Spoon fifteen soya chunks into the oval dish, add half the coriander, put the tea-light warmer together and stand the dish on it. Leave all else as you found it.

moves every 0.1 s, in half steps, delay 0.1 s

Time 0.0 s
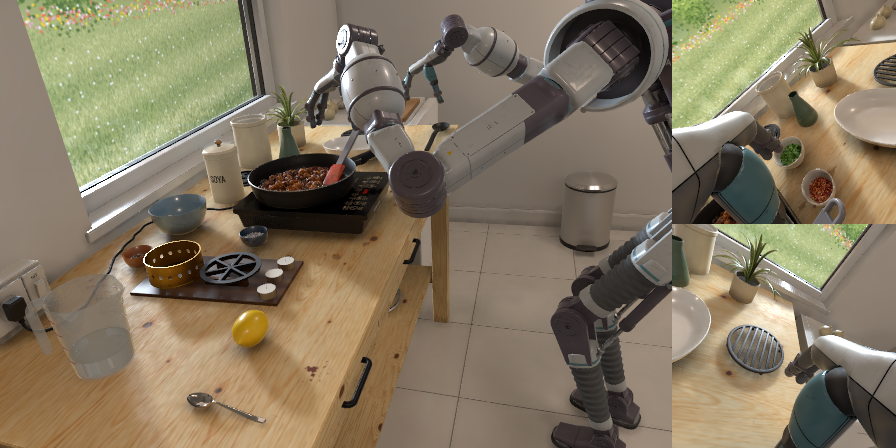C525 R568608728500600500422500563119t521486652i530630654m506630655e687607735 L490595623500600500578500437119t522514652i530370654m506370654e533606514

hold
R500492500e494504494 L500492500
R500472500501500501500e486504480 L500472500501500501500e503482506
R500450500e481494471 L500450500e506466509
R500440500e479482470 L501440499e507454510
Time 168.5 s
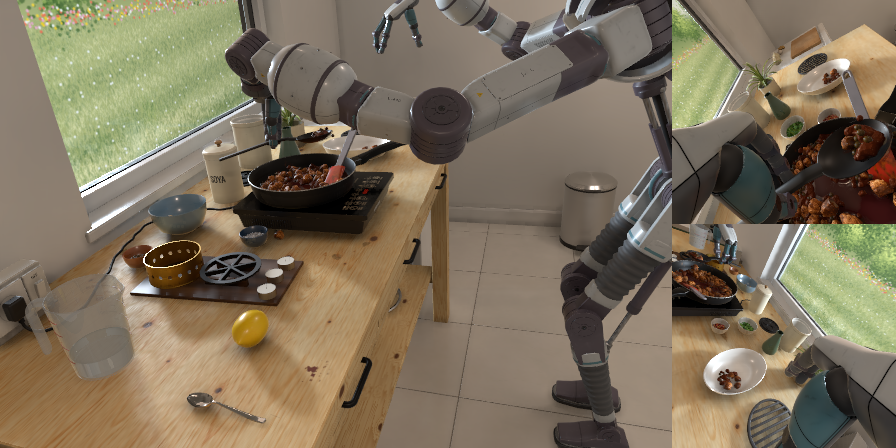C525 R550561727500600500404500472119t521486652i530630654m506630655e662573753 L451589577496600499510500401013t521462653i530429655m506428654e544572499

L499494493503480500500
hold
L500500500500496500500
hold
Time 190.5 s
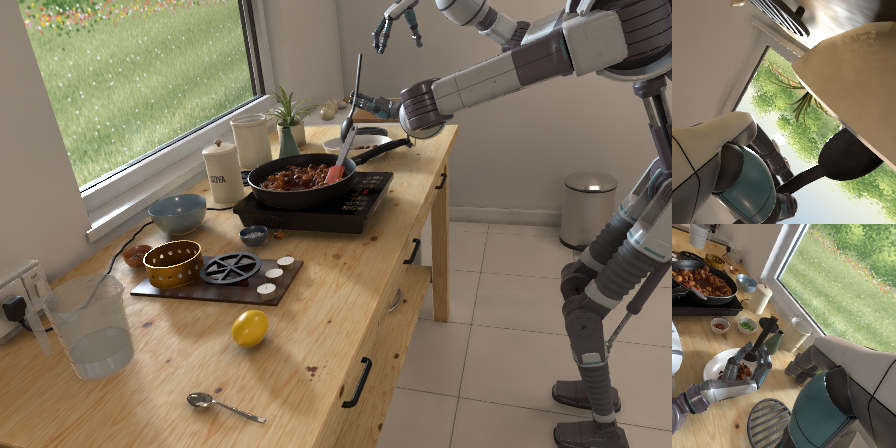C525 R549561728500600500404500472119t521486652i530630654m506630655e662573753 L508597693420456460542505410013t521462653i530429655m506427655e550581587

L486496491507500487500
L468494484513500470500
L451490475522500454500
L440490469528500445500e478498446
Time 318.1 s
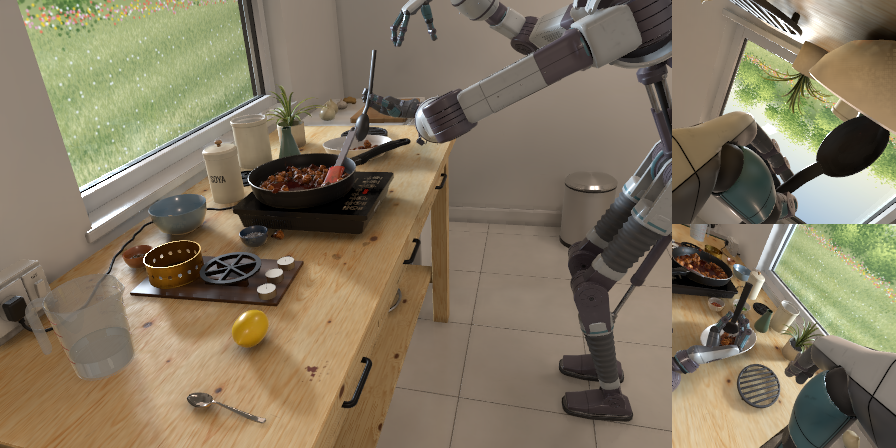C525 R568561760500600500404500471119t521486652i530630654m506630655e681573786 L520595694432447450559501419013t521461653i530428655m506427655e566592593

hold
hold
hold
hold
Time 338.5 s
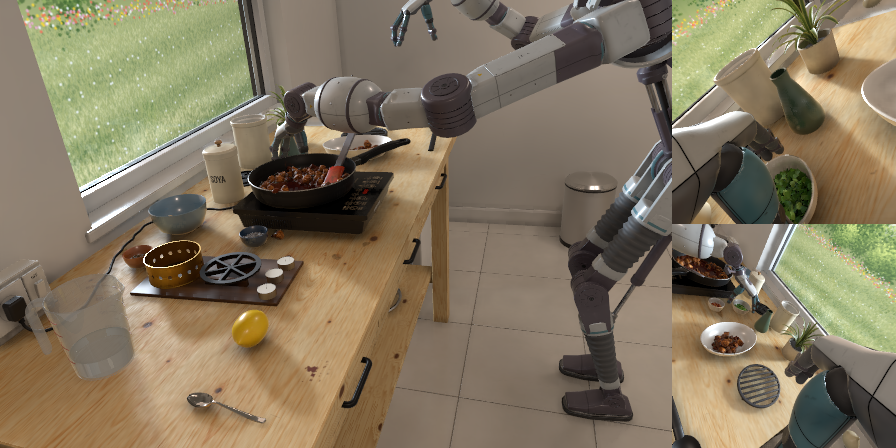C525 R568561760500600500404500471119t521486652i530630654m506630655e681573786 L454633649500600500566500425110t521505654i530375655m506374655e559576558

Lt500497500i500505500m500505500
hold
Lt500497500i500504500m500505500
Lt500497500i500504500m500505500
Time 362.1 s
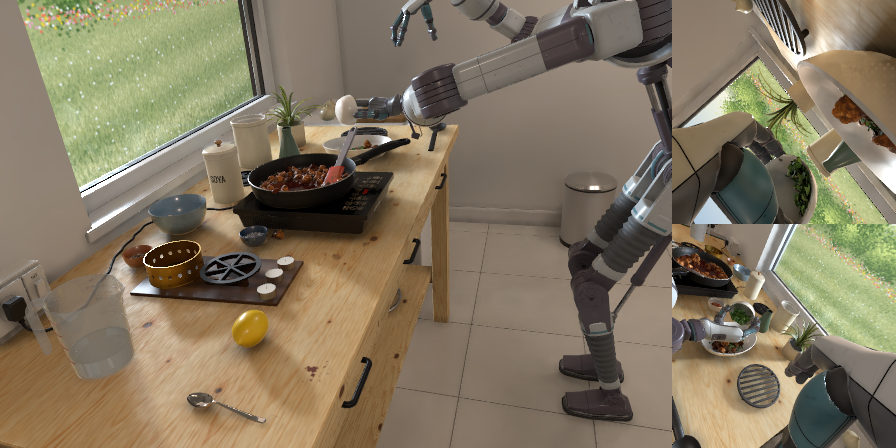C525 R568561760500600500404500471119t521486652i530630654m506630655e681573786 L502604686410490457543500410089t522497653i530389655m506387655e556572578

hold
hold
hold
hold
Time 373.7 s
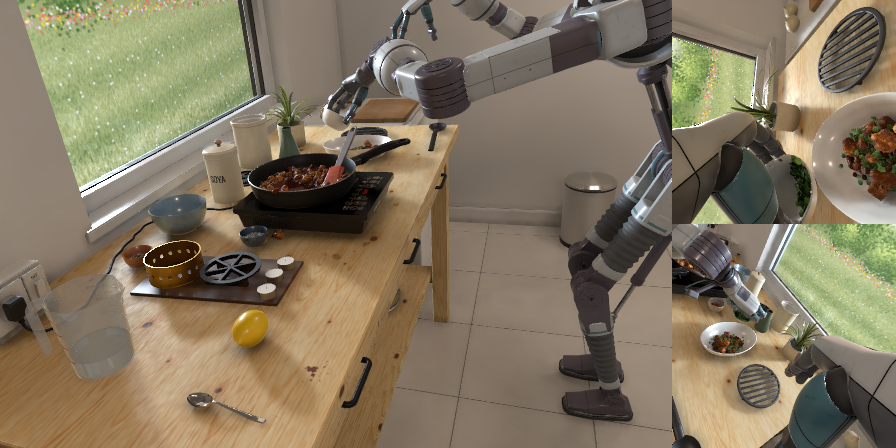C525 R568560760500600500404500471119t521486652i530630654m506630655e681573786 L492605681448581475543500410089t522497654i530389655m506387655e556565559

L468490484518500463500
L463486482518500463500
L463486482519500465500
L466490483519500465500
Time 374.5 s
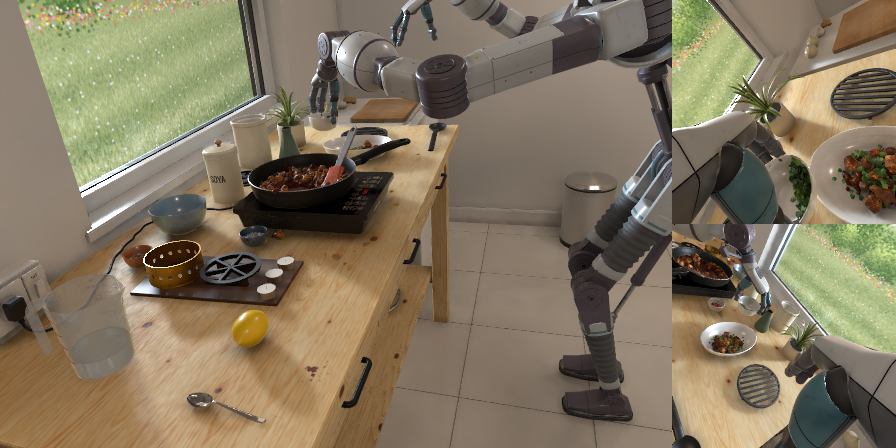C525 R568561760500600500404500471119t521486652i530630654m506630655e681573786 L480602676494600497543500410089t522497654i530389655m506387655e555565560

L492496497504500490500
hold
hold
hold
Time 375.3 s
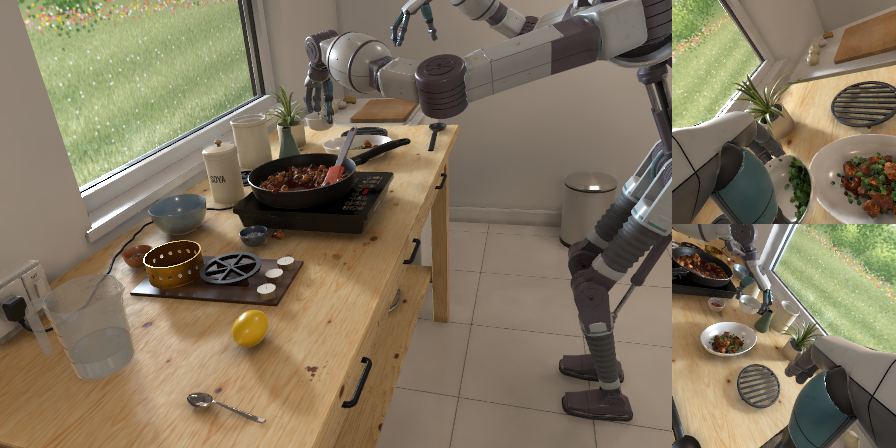C525 R568561760500600500404500471119t521486652i530630654m506630655e681573786 L479601675500600500543500410089t521497653i530389655m506387654e555565561

hold
hold
hold
Lt501484501m500506500
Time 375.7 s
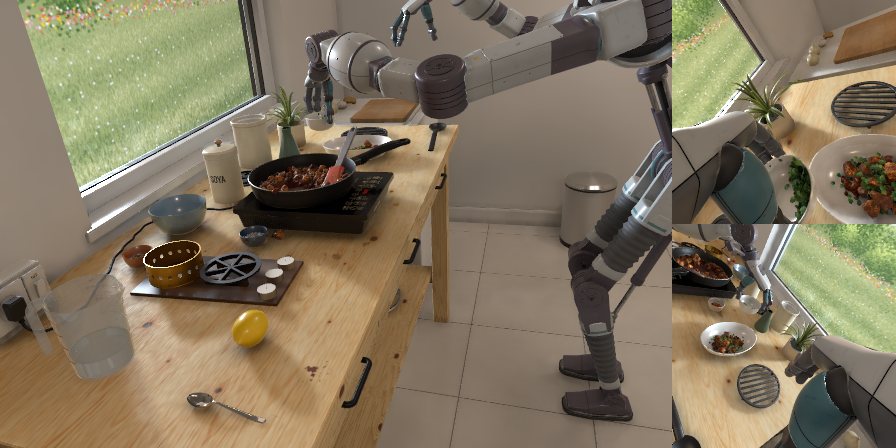C525 R568561760500600500404500471119t521486652i530630654m506630655e681573786 L479601675500600500543500410089t521497653i530389655m506387654e555565561

hold
hold
hold
hold
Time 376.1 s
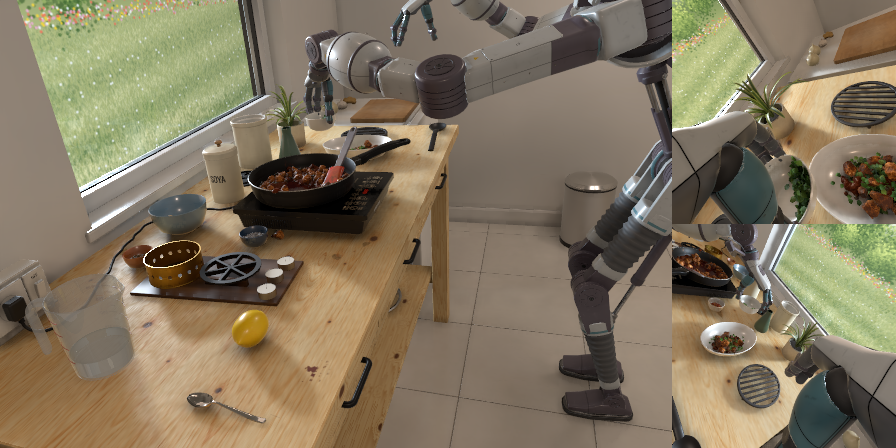C525 R568561760500600500404500471119t521486652i530630654m506630655e681573786 L479601675500600500543500410089t521497654i530389655m506387654e555565561

hold
hold
hold
hold
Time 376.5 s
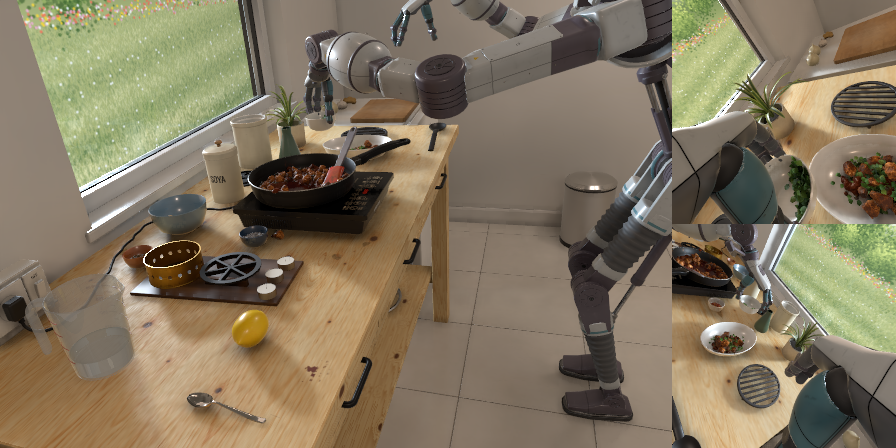C525 R568561760500600500404500471119t521486652i530630654m506630655e681573786 L479601675500600500543500410089t521497654i530389655m506387654e555565561

hold
hold
hold
hold
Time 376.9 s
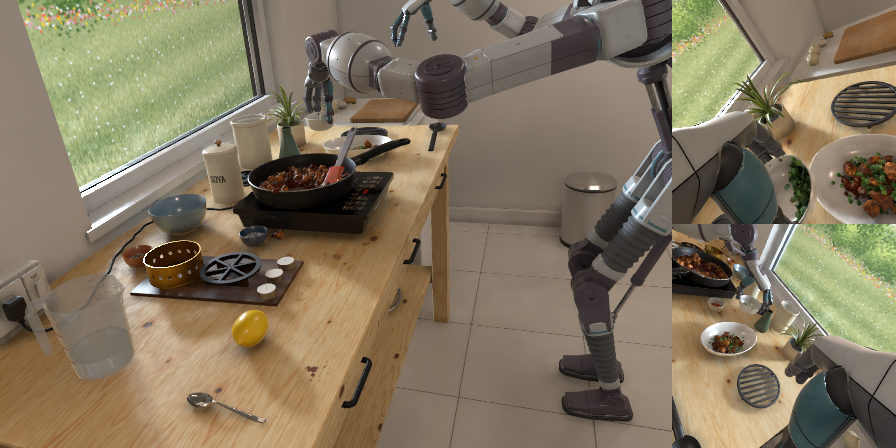C525 R568561760500600500404500471119t521486652i530630654m506630655e681573786 L479601675500600500543500410089t521497654i530389655m506387654e555565561

hold
hold
Lt502484501
hold
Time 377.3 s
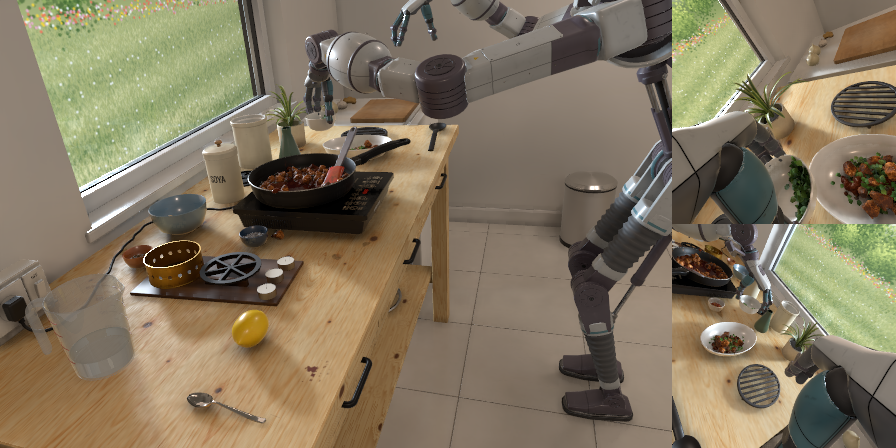C525 R568561760500600500404500471119t521486652i530630654m506630655e681573786 L479601675500600500543500410089t521497654i530389655m506387654e555565561

hold
hold
hold
hold
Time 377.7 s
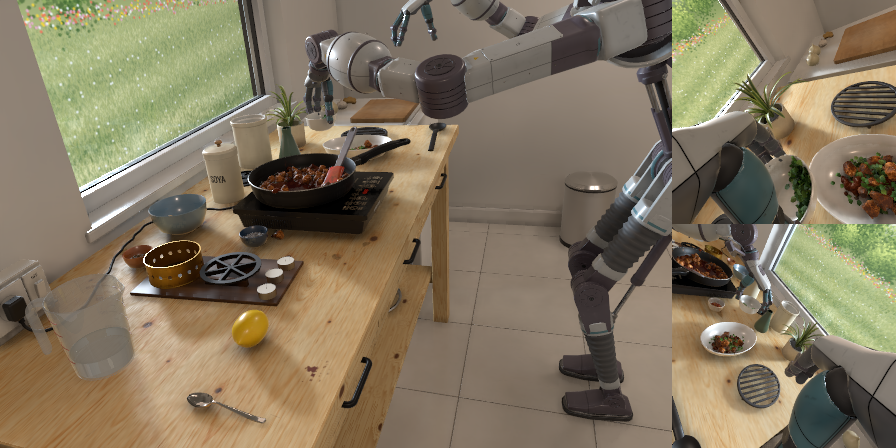C525 R568561760500600500404500471119t521486652i530630654m506630655e681573786 L479601675500600500543500410089t522497654i530389655m506387654e555565561

hold
hold
hold
hold
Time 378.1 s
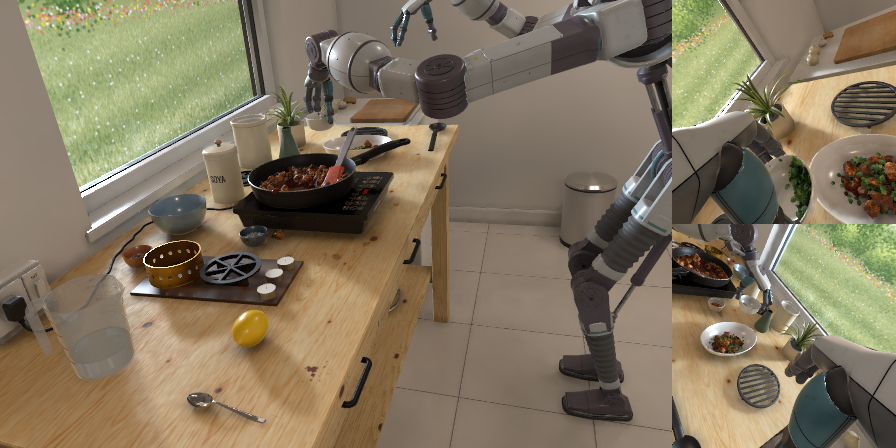C525 R568561760500600500404500471119t521486652i530630654m506630655e681573786 L479601675500600500543500410089t522497654i530389655m506387654e555565561

hold
hold
hold
Lt500484500i500510501
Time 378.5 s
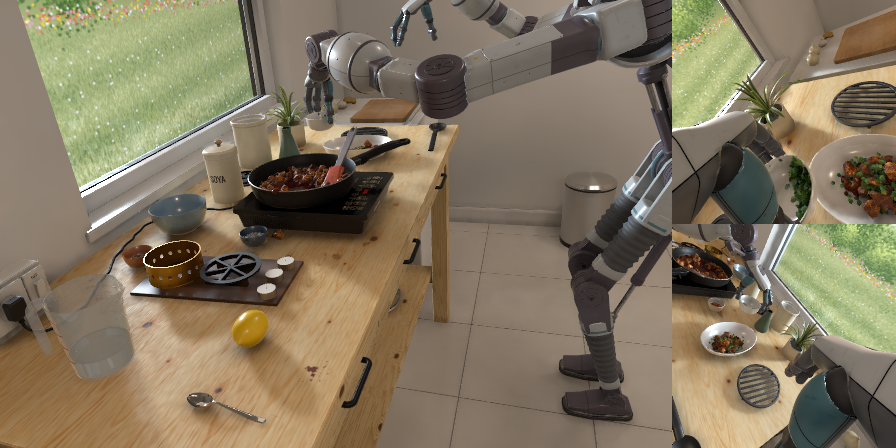C525 R568561760500600500404500471119t521486652i530630654m506630655e681573786 L479601675500600500543500410089t522497654i530389655m506387654e555565561

hold
hold
hold
hold
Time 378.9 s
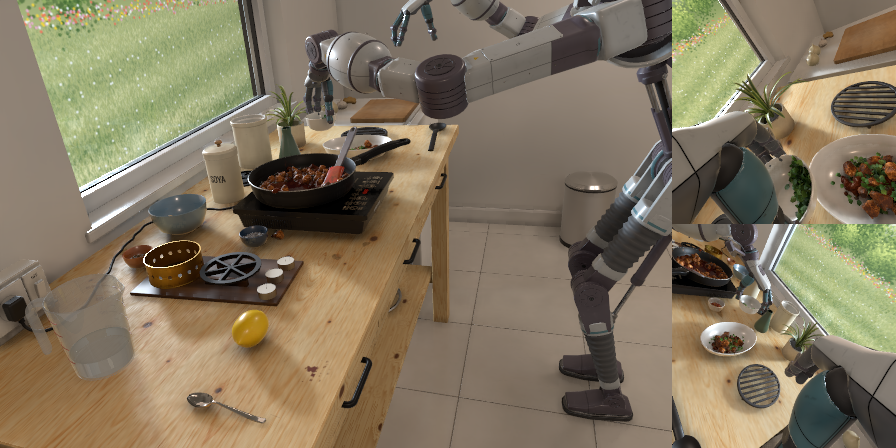C525 R568561760500600500404500471119t521486652i530630654m506630655e681573786 L479601675500600500543500410089t522497654i530388655m506387654e555565561

hold
hold
hold
hold
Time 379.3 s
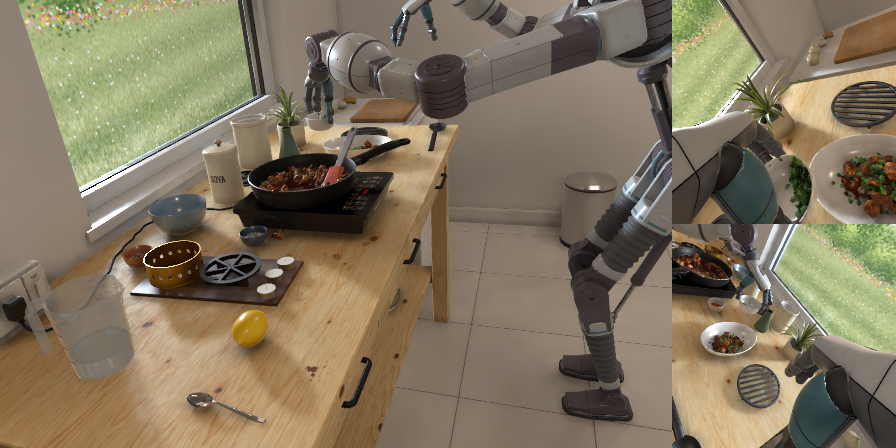C525 R568561760500600500404500471119t521486652i530630654m506630655e681573786 L479601675500600500543500410089t522497654i530388655m506387654e555565561

hold
hold
hold
hold
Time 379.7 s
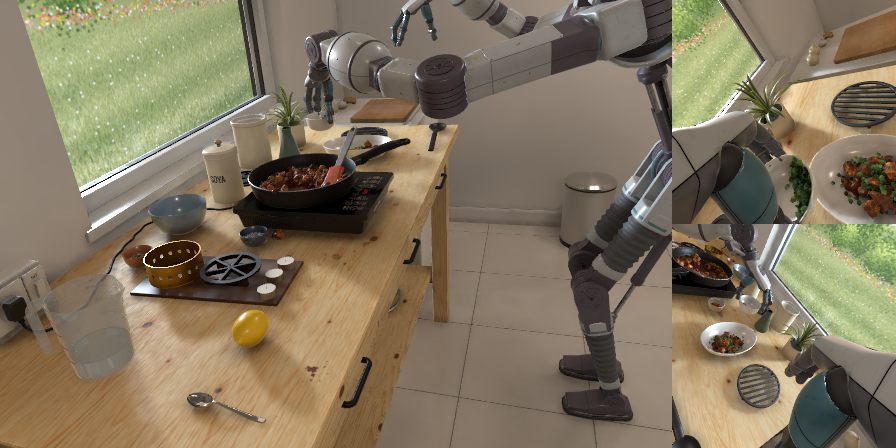C525 R568561760500600500404500471119t521486652i530630654m506630655e681573786 L479601675500600500543500410089t522497654i530388655m506387654e555565561

hold
hold
hold
hold
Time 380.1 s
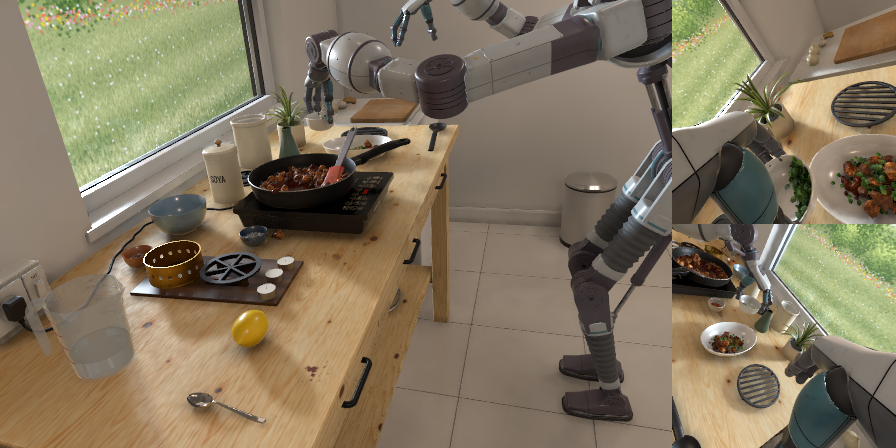C525 R568561760500600500404500471119t521486652i530630654m506630655e681573786 L479601675500600500543500410089t522497654i530388655m506387654e555565561

hold
hold
Lt499484500
hold
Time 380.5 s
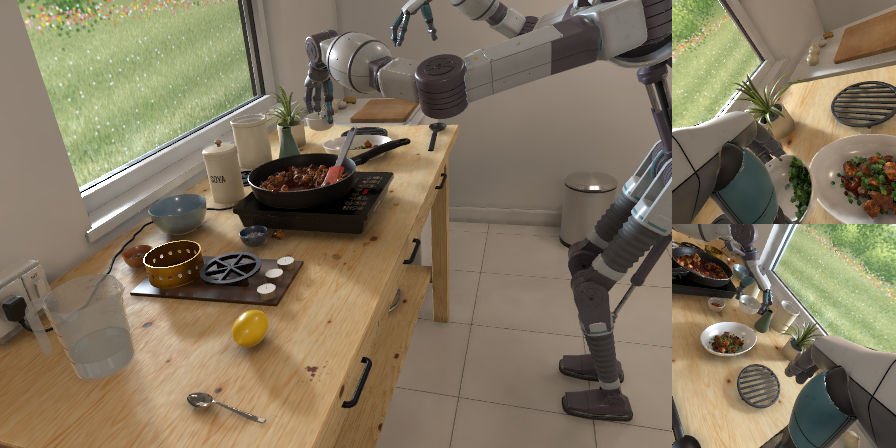C525 R568561760500600500404500471119t521486652i530630654m506630655e681573786 L479601675500600500543500410089t522497654i530388655m506387654e555565561

hold
hold
hold
hold
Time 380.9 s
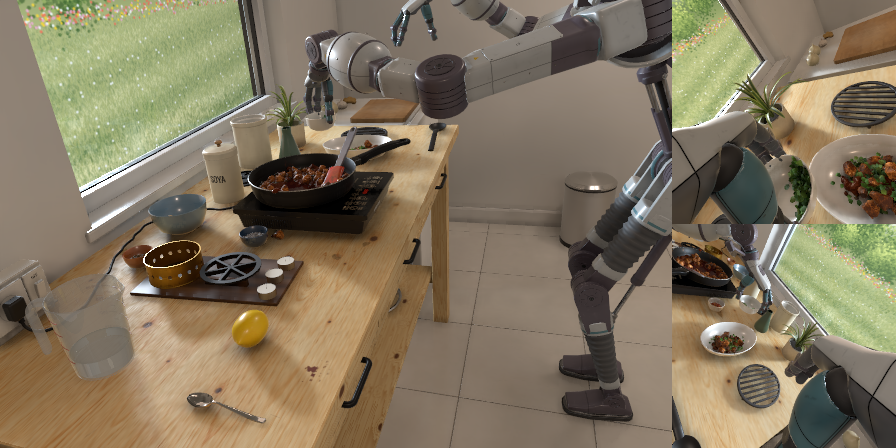C525 R568561760500600500404500471119t521486652i530630654m506630655e681573786 L479601675500600500543500410089t521497653i530388655m506386654e555565561

L497498497
L483492483500494500500
L467484466500490500500e497484486
L451480447500484500500e497480480
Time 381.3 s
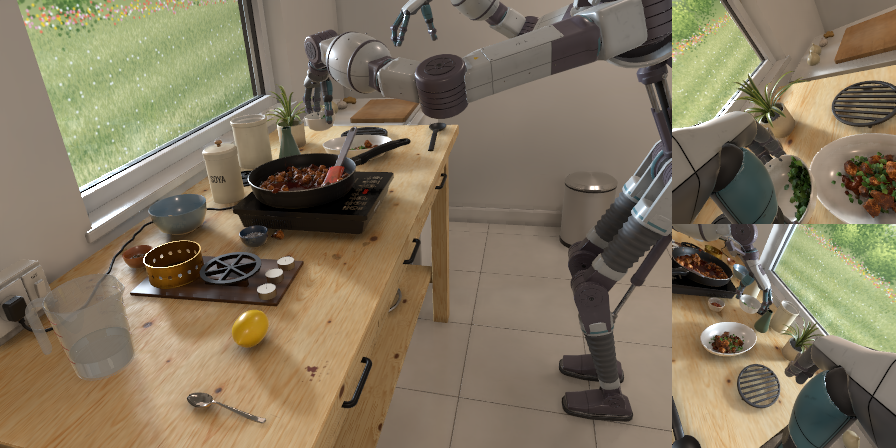C525 R568561761500600500404500471119t521486652i530630654m506630655e681573786 L477601673500600500545500411089t521497653i530388655m506386655e555564560

L440484435500480500500e499482479
L435500430500478500500e500490480
L437518435500480500500e502500484
L447548445499484501500e506516489
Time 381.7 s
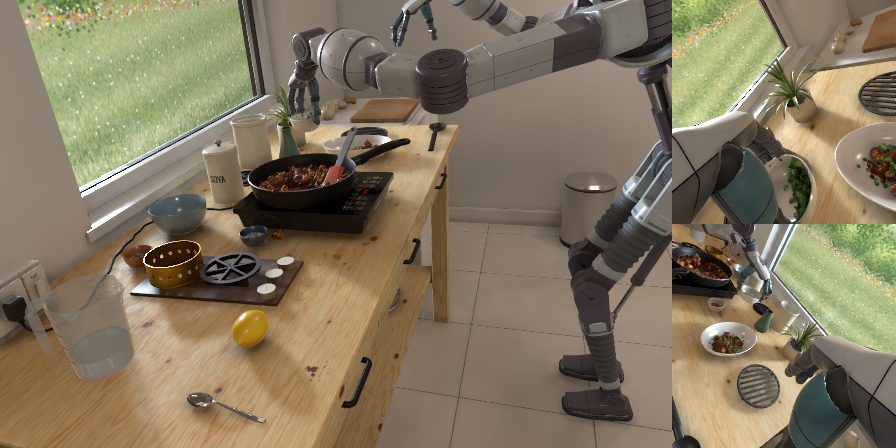C525 R568561760500600500404500471119t521486652i530630654m506630655e681573786 L464599660501600500557500418089t521497653i530388655m506386655e555562557

L458572457499488501500e509526492
L469584466500490503500e509532494
L476580473500492503500e509532497
L485562481500494500500t501484500e506526500
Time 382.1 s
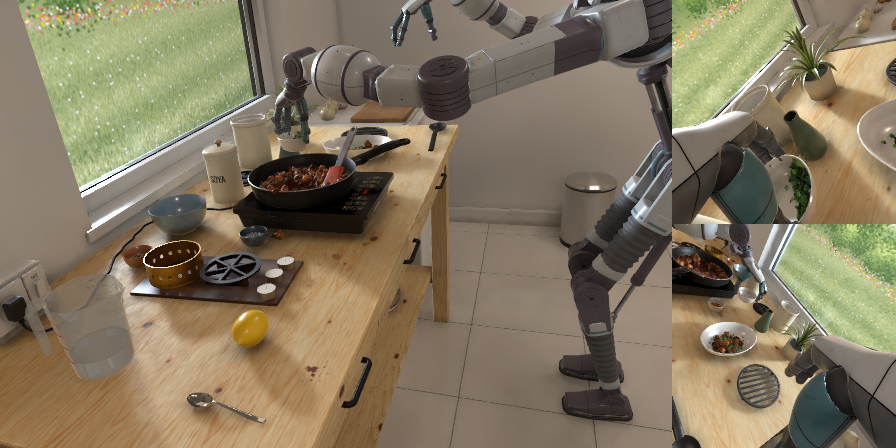C525 R568561760500600500404500471119t521486652i530630654m506630655e681573786 L456614651500600500564500423089t521497653i530388655m506386655e557567556

L490550490500496500500e503520503
L494538494e504516501
L497532497
L500534497
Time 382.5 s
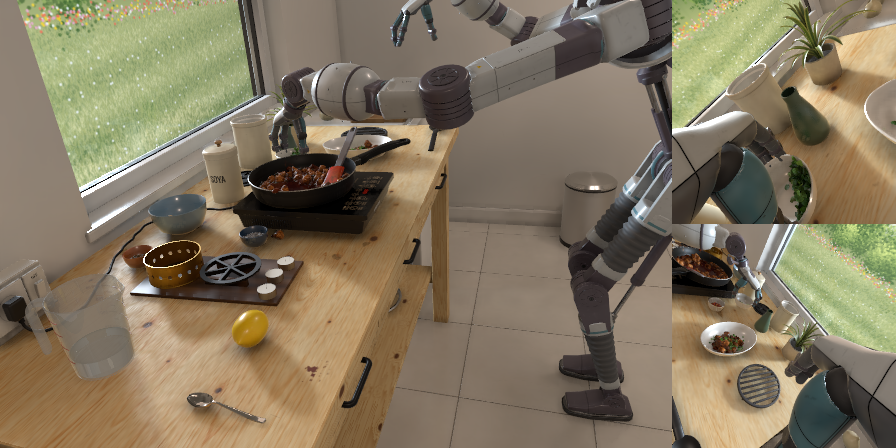C525 R568560760500600500404500471119t521486652i530630654m506630655e681573786 L454624649500600500566500425089t521496653i530388655m506386655e557571557

L500536500
L500532500
L500530500
L500518500
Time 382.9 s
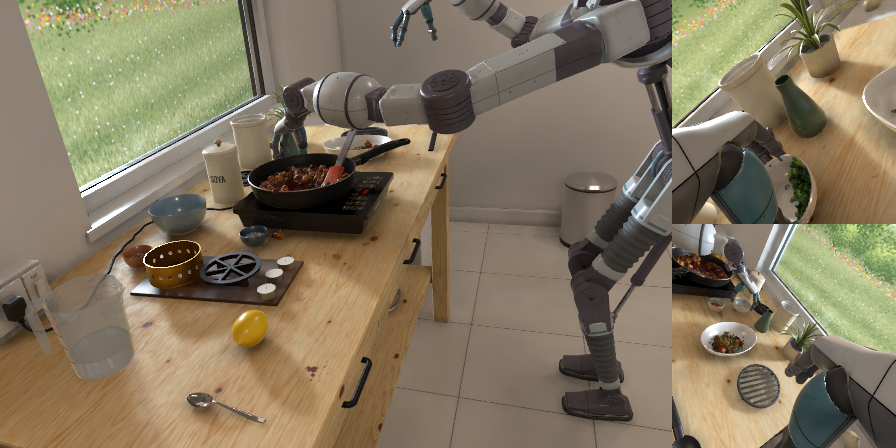C525 R568561760500600500404500471119t521486652i530630654m506630655e681573786 L454631649500600500566500425089t521497653i530388655m506386655e558575558

hold
L501498501
hold
Lt502484501
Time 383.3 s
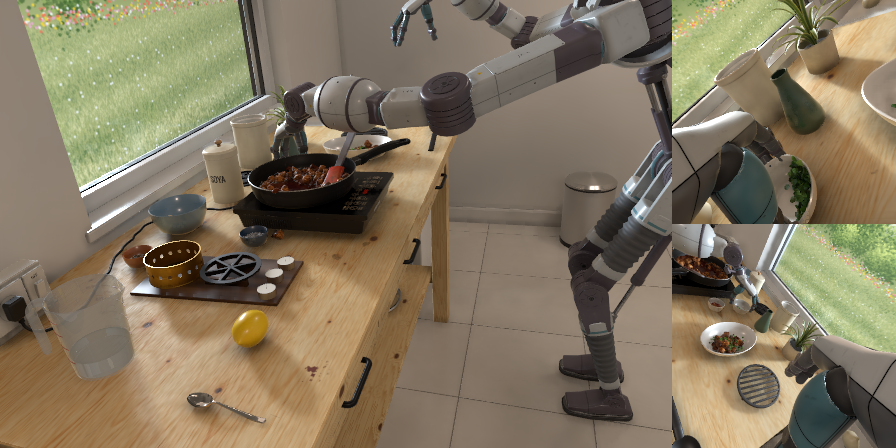C525 R568561760500600500404500471119t521486652i530630654m506630655e681573786 L454633649500600500566500425089t521497653i530388655m506386655e558575558

hold
hold
L500498500
hold
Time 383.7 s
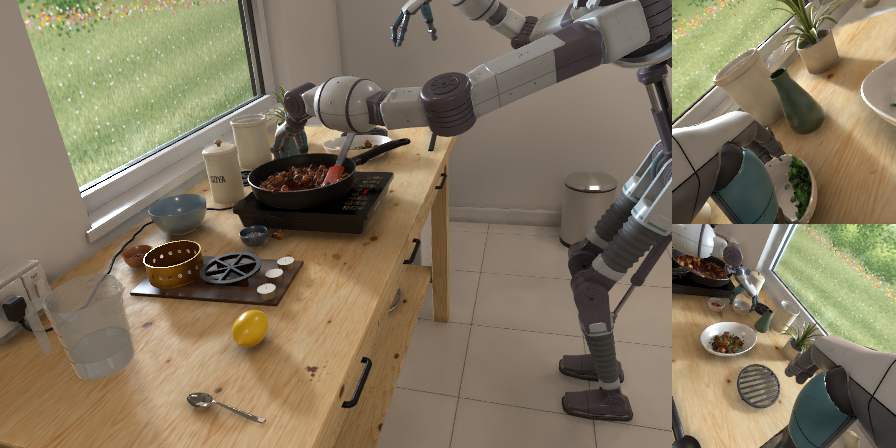C525 R568561760500600500404500471119t521486652i530630654m506630655e681573786 L454633649500600500566500425089t522497654i530388655m506386655e558575558

hold
hold
hold
hold
